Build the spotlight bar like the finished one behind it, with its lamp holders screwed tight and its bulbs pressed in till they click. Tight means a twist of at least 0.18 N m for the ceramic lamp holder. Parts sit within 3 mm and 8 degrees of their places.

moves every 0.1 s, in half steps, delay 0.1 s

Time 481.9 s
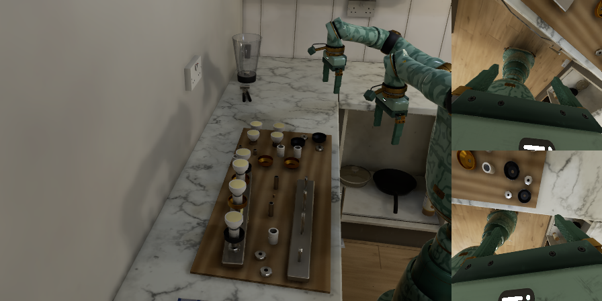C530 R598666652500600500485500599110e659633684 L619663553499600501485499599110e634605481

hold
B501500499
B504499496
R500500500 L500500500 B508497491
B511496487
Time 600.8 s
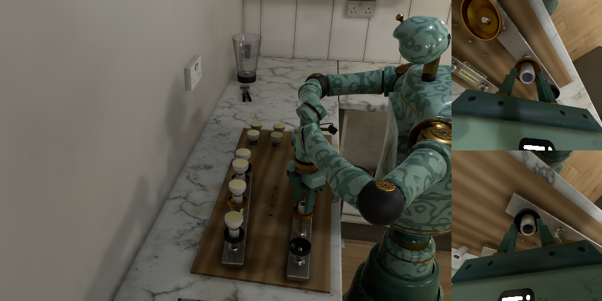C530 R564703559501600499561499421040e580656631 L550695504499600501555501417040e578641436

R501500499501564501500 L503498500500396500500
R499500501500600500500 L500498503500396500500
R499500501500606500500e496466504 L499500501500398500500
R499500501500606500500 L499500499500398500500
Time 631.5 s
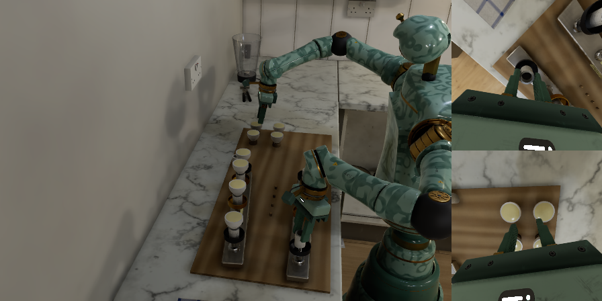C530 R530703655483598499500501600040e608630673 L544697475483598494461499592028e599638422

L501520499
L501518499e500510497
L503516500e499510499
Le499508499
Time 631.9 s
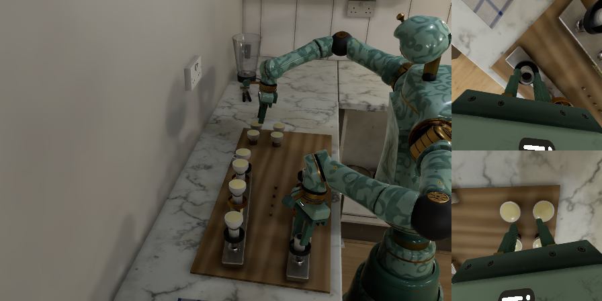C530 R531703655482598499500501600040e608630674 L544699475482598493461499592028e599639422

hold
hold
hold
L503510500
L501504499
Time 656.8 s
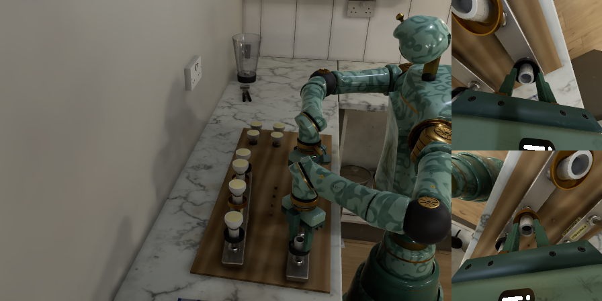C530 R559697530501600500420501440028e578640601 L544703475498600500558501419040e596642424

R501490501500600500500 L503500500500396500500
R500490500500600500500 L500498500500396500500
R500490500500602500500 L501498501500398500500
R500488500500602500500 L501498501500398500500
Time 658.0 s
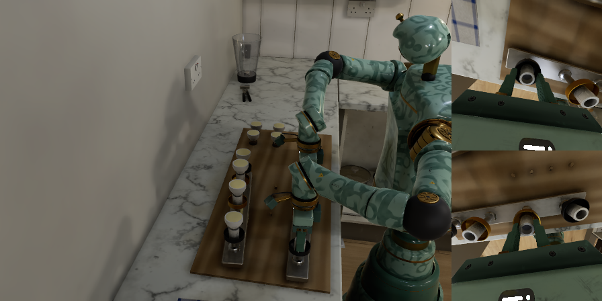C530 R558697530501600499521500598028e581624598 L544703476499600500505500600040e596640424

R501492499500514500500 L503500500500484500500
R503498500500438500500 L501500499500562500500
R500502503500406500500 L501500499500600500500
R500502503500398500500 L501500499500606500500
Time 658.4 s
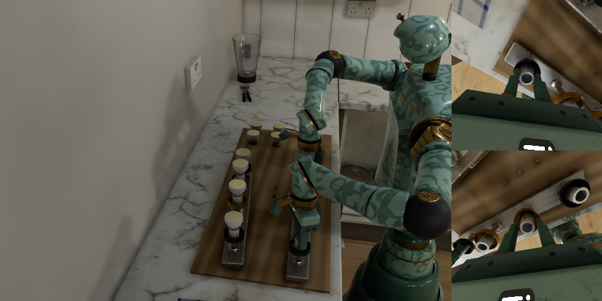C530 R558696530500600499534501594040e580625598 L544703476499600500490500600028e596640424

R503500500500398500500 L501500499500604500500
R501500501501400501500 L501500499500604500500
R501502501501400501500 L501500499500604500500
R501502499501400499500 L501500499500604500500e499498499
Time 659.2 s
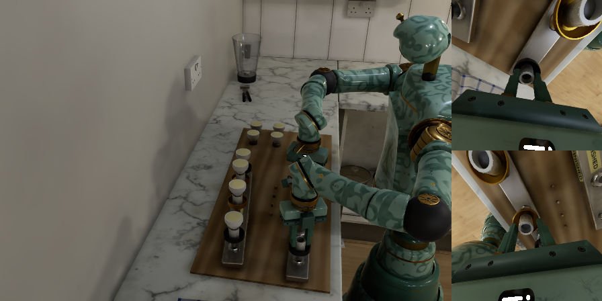C530 R558696530501600500407501536040e578641601 L544703476499600500600501506028e596641424

R503500500500400500500 L500500497499602501500
R500500500500400500500e501540493 L500500497499604501500
R500500500501400501500 L500500497499604501500
R500502500501400501500 L500500497499604501500e499494499
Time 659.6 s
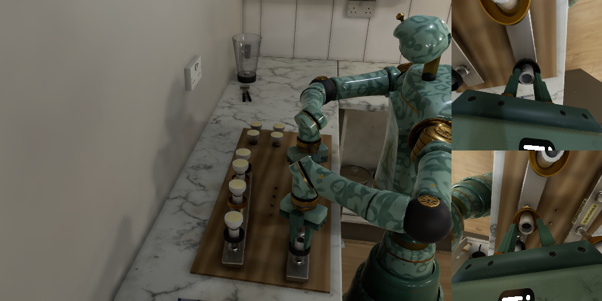C530 R558696530501600499408500460040e578649601 L544703476499600500575501433028e596642424

R501502499501400499500 L500500497499604501500
R501500499501400499500 L500500497499604501500
R500500500500400500500 L500500497500604500500
R500500500500398500500e504520496 L500500497500604500500
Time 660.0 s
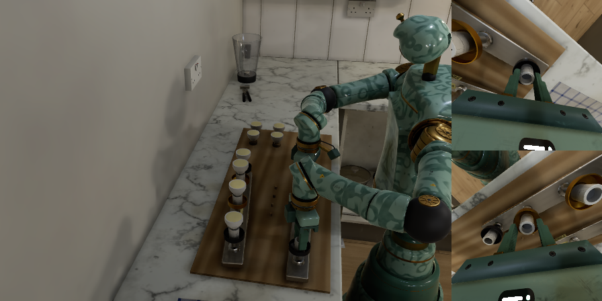C530 R558696530501600500454500411040e579656599 L544703476498600500514501401028e596642424

R501500499500398500500e501508499 L499500499499604501500
R501500499500400500500e500502500 L499500499499602501500
R501500501500400500500e500500500 L499500499499602501500
R501498501500414500485e499492504 L500500497499590501512
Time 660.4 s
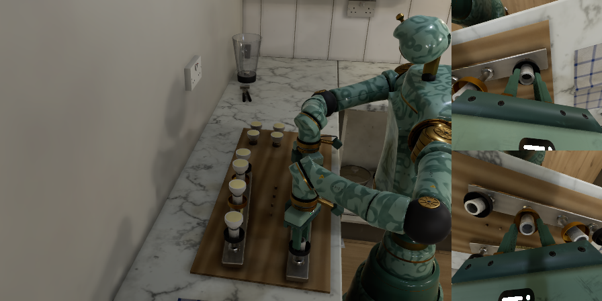C530 R558696530501600500539499408040e579658598 L544703476499600501432499427028e596642424

R501498499500486500500 L501500499499516501500
R500498500500562500500 L500500500500436500500
R497498500499596501500 L499498501500402500500
R496498502500604500500 L499500501500396500500
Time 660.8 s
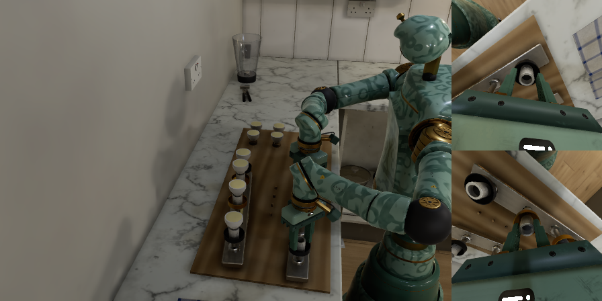C530 R559696530501600499551499414028e579655599 L545703475499600500423499437040e596642424

R496498502500604500500 L500500500500396500500
R497498503501604501500 L500500500500398500500
R497498503501604501500 L500498500500398500500
R497496503501604501500 L500498500500396500500
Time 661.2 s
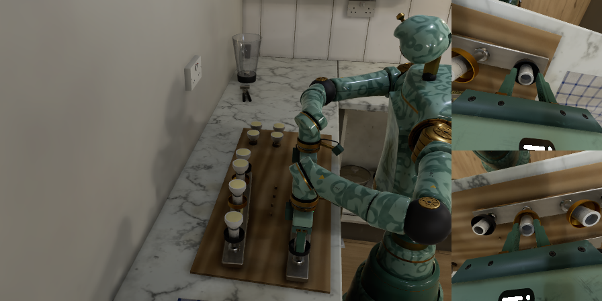C530 R559696530501600499477500403028e578647601 L544703475499600500491500400040e596642424

R497496503501604501500 L500500503500396500500e499492499
R497496503501604501500 L500500503500396500500
R497496503501606501500 L500498500500396500500
R499496504501604501500 L501498499500396500500
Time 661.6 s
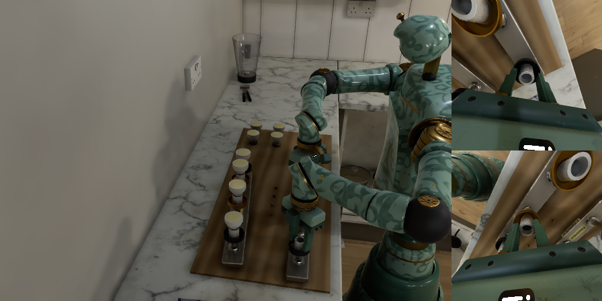C530 R559697530501600499415500447028e578639601 L544703476498600500565501424040e596641424

R499494504501604501500 L501498501500398500500
R500494503500604500500 L500500503500398500500
R500494503500604500500 L501500501500396500500
R500494503500604500500e503476497 L501498501500396500500e499490501
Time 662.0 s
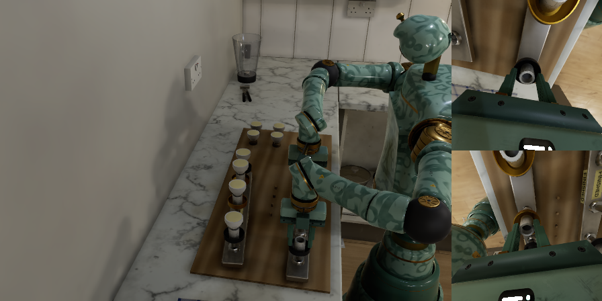C530 R558697530501600499402501522028e579632600 L544703475498600500600502493040e596642424

R501494501500604500500e510460490 L501498501500396500500e497490500
R501494501500604500500e512460490 L501498501500396500500
R501494501500604500500e507478496 L503500500500398500500
R503494500500602500500e503492497 L501498501500398500500
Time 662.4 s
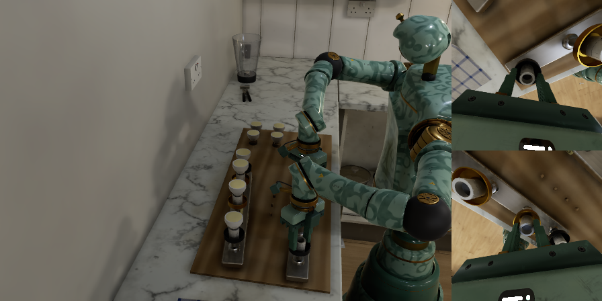C530 R558697530501600499446501584028e580625598 L544703475498600500574501567040e596640424

R503494500500602500500e500500497 L501498501501396499500
R503494500500602500500e500500497 L503498500500396500500
R503494500500602500500e501496499 L503498500500396500500
R503494500500594500500e500500500 L503500500500404500500
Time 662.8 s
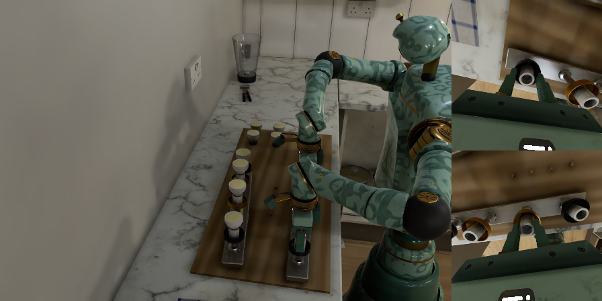C530 R558697530500600499522500598028e581624598 L544703476499600500505500600040e596640424

R503494500500558500500 L503498500500442500500
L501498501501480501500
hold
hold
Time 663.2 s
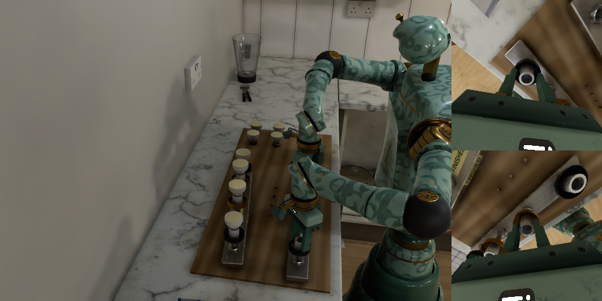C530 R558697530500600500562500578028e581624598 L544703476499600500460500592040e596640424

L501498499500542500485
L501498499500584500500
L503498500500598500500
L503498500500598500500
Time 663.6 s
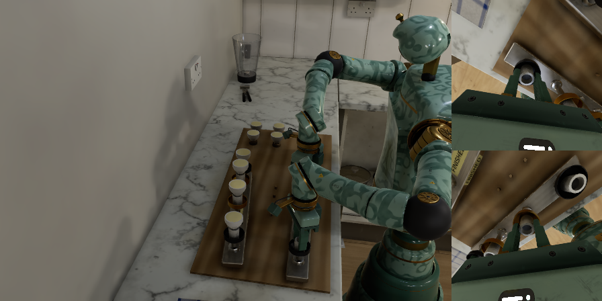C530 R558697530500600500562500578028e581624598 L544703476499600500490500599028e596640424

L501498499499598501500
L501498499499598501500e499498499
L501498499499598501500
L503498497499598501500
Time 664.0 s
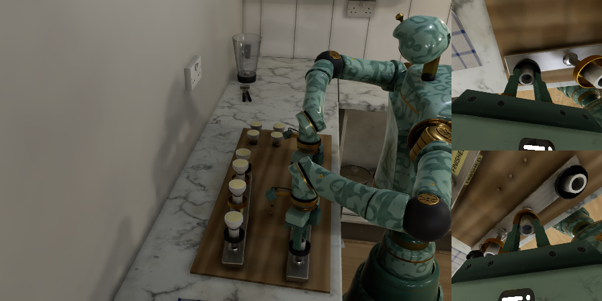C530 R558697530500600500562500578028e581624598 L544703476499600500560501580029e596641424

L501498499500598500500
L501498499499598499500
R501494499 L500498500499598501500
L500500500499592501500
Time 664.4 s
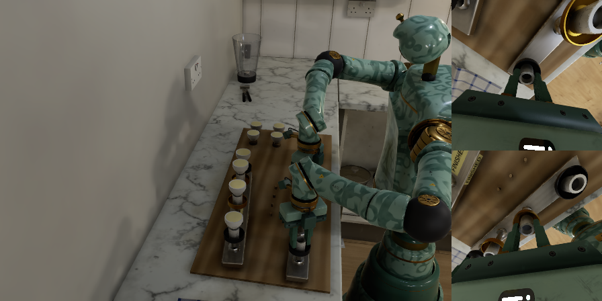C530 R558697530500600500562500578028e581624598 L544703475499600500598501518029e596641424

L501500499499558501500
L500500500500522500500
hold
hold
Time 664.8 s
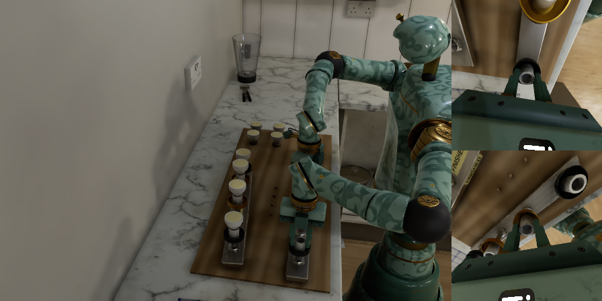C530 R558697530500600500562500578028e581624598 L544703475499600500597501474029e596642424

L500498500500506500490
L500498500500514500500
hold
hold
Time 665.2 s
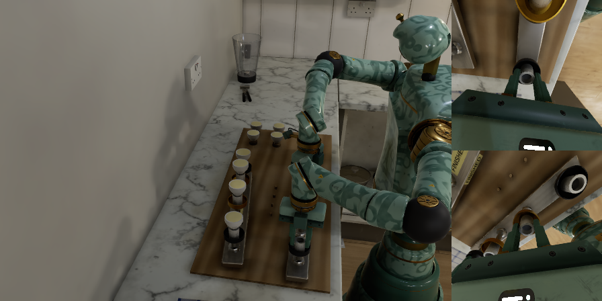C530 R558697530500600500562500578028e581624598 L544703476499600500596501471028e596642424

hold
hold
L500500500
L500500500500500500512
hold
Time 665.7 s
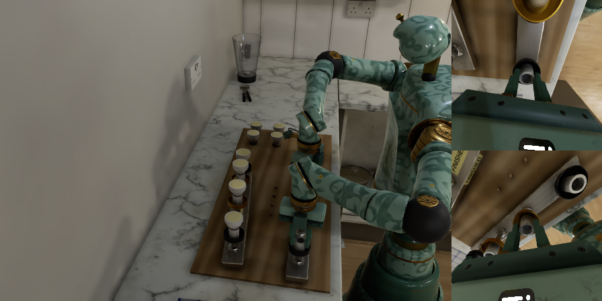C530 R558697530500600500562500578028e581624598 L544703475499600500595501468028e596642424

hold
hold
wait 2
R501494499500458500512 L501480501500494500500
R501496501500414500500 L500458500503486500500e503486497
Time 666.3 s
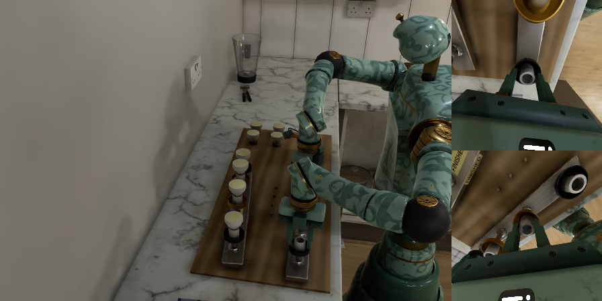C530 R558697530500600500558500581028e581624598 L544703475499600500595501469040e596642424

R501498501500400500500 L494444500504478498500e501482499
R501504501500400500500 L486440500504472498500e496484504
R500504500500400500500 L473442502506468500500e489484509
R501504501500400500500 L462444502506464500500e482478513
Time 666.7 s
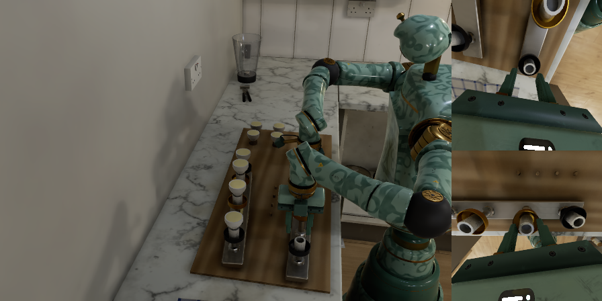C530 R558697530500600499487501599040e579631600 L542691475499600503599501487040e596639424

R501502501500400500500 L452448501506464500500
R501500501501400499500 L445456500506464500500
R500500500503400500500 L448466500504468501500
R500502500501398501500 L456474500504474501500
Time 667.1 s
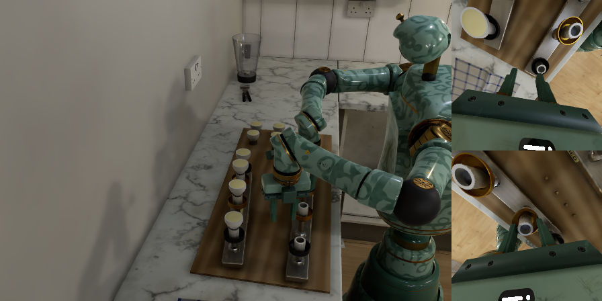C530 R558697530501600499421501562040e578639601 L531680476498600508599501515040e591634427

R501500501500398500500 L470484499504482501500
R501500501500400500500 L483492500503488503500
R501500501500400500500 L493496499
R503500500500400500500e503538494
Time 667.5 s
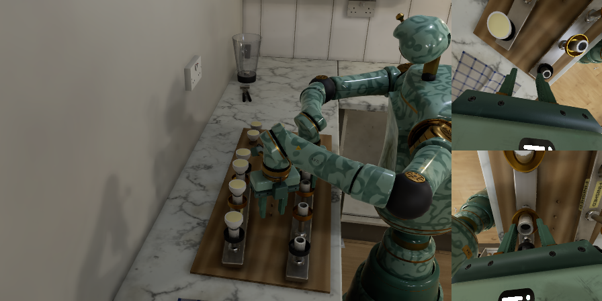C530 R558697530501600499401501488040e578647601 L525677476496599510596501527040e587632430

R501500499500400500500
R500500500500400500500 L501500501
R501500501501400501500
R501500501501400501500e507534490
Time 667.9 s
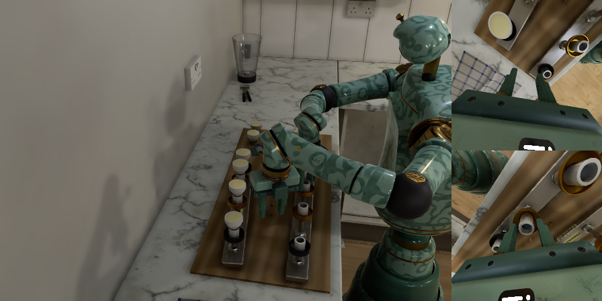C530 R558697530501600499437500422040e578654600 L525677475496599510596501527040e587632430

R500500500500400500500e505526491
R500500500500400500500e503510497
R503500500500398500500e500500500
R503500500500398500500e500500500
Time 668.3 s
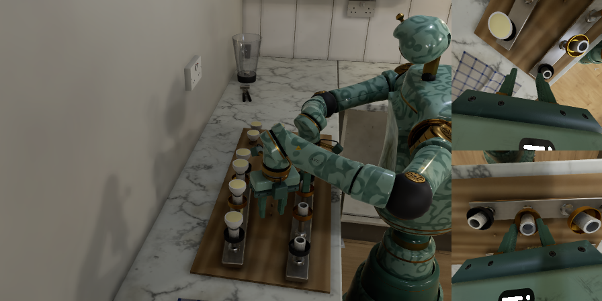C530 R558697530500600499510499400040e580659598 L525677476496599510596501527040e587632430

R500498500500400500500e500500500
R500498500500414500485e499496499
R501498501500486500500
R501498501500564500500
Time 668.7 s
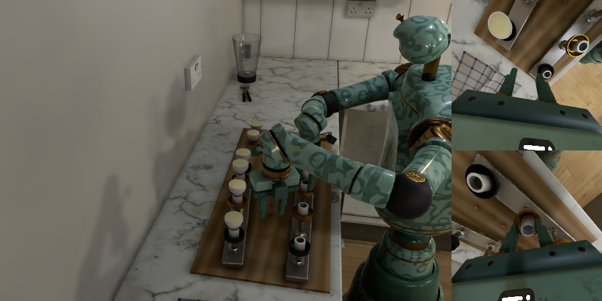C530 R559697530501600499568499426028e579659598 L525677475496599510596501527040e587632430

R497498503501600501500
R497498503500608500500
R497498503500608500500
R497498503501608501500
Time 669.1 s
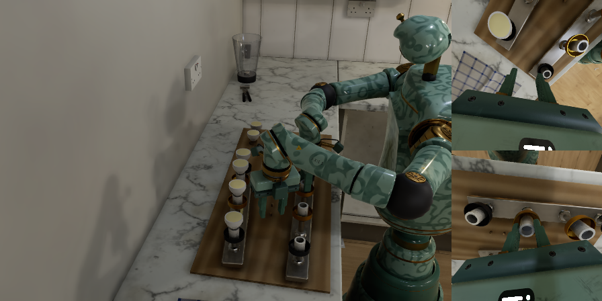C530 R559697530501600499502499400028e578652600 L525677475496599510596501527040e587632430

R497496503501608501500
R496496504501606501500
R497496506501606501500
R499496504501608501500
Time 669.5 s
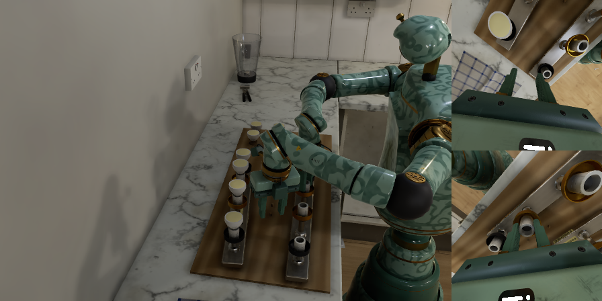C530 R559698529501600499437500422028e578644601 L525677475496599510596501527040e587632430

R499496504501608501500
R499494504501606501500
R499494504500606500500
R499494504500608500500
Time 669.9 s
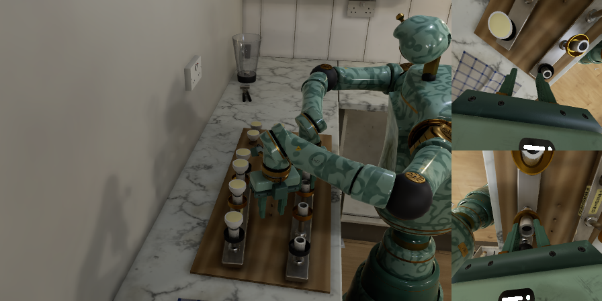C530 R559698530501600499400501500028e578636600 L525677475496599510596501527040e587632430

R499494504501608501500
R500494503501608501500
R500492503500606500500
R500492503500606500500e507474496
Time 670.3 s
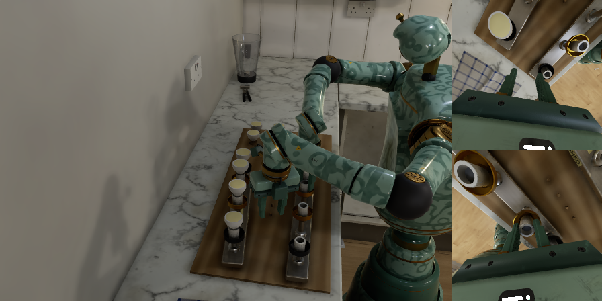C530 R558698530501600499431501572028e579629599 L525677475496599510596501527040e587632430

R500492503500608500500e503488497
R501492501500606500500e501494499
R501492501500606500500e500498503
R501492501500606500500e500498503
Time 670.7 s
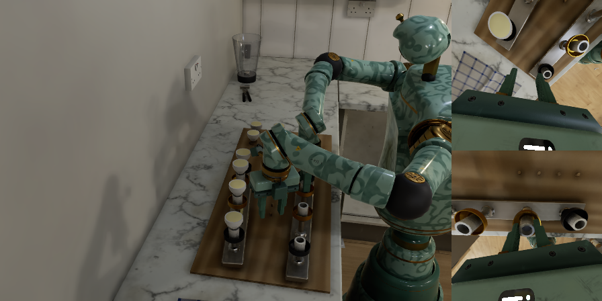C530 R558698530501600499504501600028e580626598 L524677476496599510596501527040e587632430

R501492501500604500500e504486496
R503492500500590500512e508476494
R501492501500518500500
R501494501500440500500
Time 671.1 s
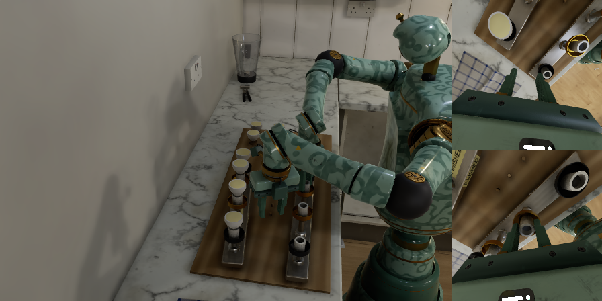C530 R558698530501600499565500576041e581624597 L525677476496599510596501527040e587632430

R501500501500406500500
R500502500500398500500
R500502500501398501500
R501500501501400501500
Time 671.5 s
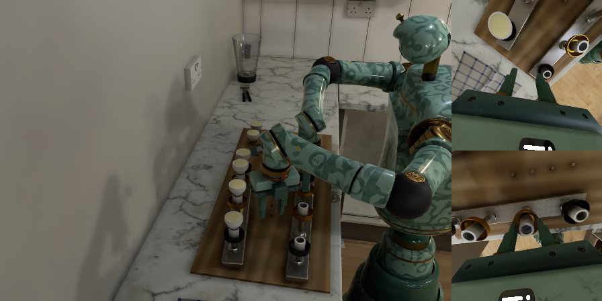C530 R558697530501600499501501600040e579630600 L525677476496599510596501527040e587632430

R501500501500400500500
R501500501500400500500
R500500500500400500500
R500500500500400500500
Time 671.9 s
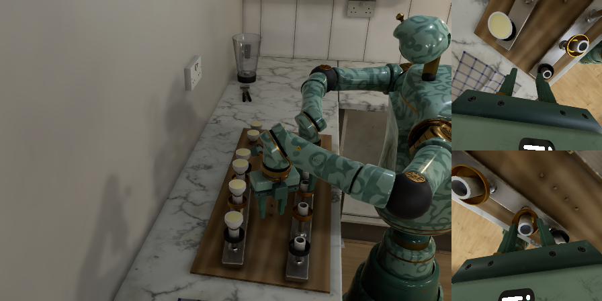C530 R558697530501600499431501572040e578637601 L525677476496599510596501527040e587632430

R501500501501400501500
R501500501501414501485
R503500500500486500500
R501500499500562500500
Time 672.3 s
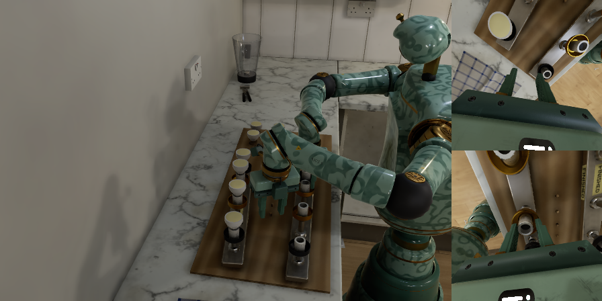C530 R559697530501600499401501517028e578644601 L525677476496599510596501527040e587632430

R499500501500596500500
R497498500500604500500e501470496
R497498500500604500497
R497498500500604500500
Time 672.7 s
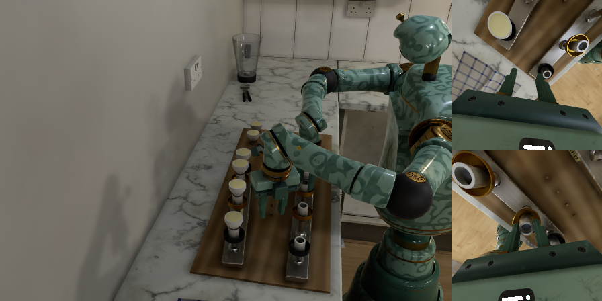C530 R559698530501600499435501576028e578639601 L525677476496599510596501527040e587632430

R497498500501604501497
R497498500500604503497
R497498500500604503500
R499496501500604500500
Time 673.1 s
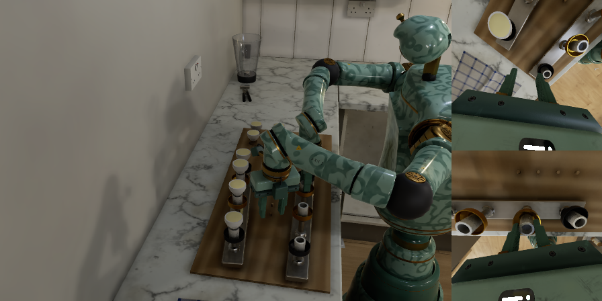C530 R559698530501600499496501600029e579631600 L525677476496599510596501527040e587632430

R500496500500604500500
R500496500500596500500
R500496500499560501500
R500496500500522500500
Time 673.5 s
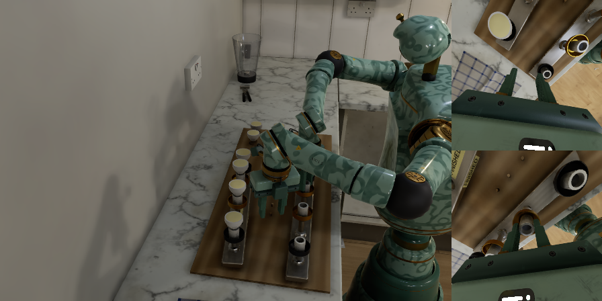C530 R558698530501600499570500572029e581624597 L525677476496599510596501527040e587632430

hold
R500496500500502500497
R500496500501502501490
R500496500501508501490
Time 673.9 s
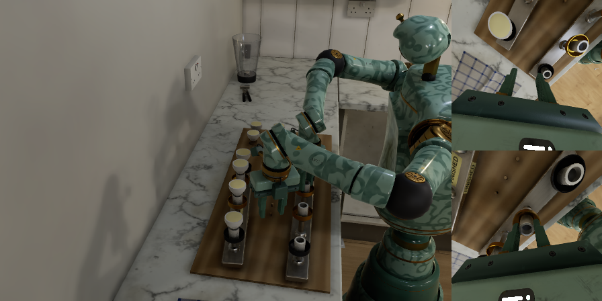C530 R558698530501600499573500569028e581623597 L525677476496599510596501527040e587632430

R500496500500514500490
R500496500499512501500
hold
hold
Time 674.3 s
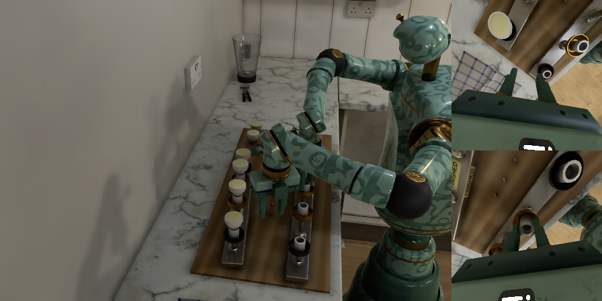C530 R558698530501600500576500564028e582622597 L525677475496599510596501527040e587632430

R500498500500502500500
R500498500500500500513
hold
R500500500
hold
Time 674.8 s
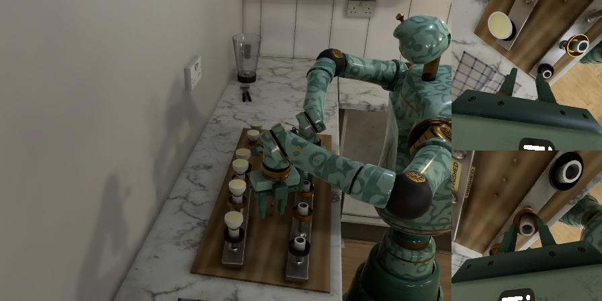C530 R558698530501600500577500564041e582622596 L525677476496599510596501527040e587632430

hold
hold
R503474500
R503450500
R501452501
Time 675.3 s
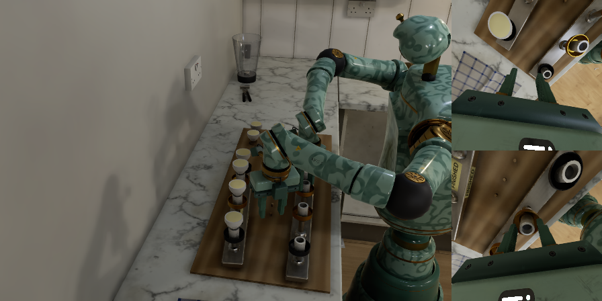C530 R558696530501600500577500564041e582621597 L524677476496599510596501527040e587632430

R501464501
R500480500
hold
hold
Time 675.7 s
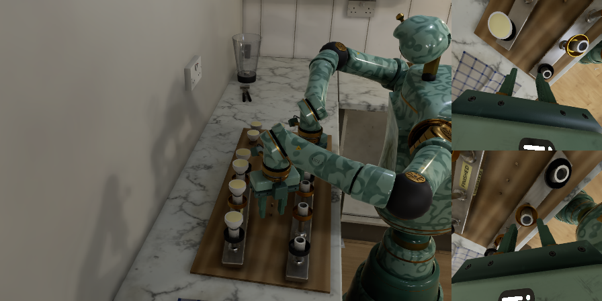C530 R558688530501600500577500564041e583617597 L525677476496599510596501527040e587632430

hold
B500497500
B500487500
B500473500
